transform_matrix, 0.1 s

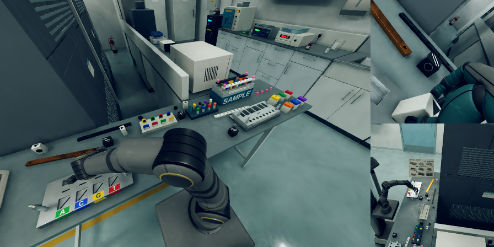R 412 311 65, 12 -1 -99, 99 -2 12, 10, tips 9 24 103, 13 55 106, 5 38 53. Base. Camera 10 122 583, 62 -31 -72, -45 -89 0
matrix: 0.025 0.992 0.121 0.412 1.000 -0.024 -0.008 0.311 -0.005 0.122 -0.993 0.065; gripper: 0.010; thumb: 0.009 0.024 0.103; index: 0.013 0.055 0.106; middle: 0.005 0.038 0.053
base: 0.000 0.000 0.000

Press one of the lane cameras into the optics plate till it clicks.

matrix: 0.024 0.993 0.118 0.413 0.998 -0.018 -0.056 0.314 -0.053 0.119 -0.991 0.070; gripper: 0.000; thumb: 0.016 0.054 0.090; index: 0.019 0.023 0.090
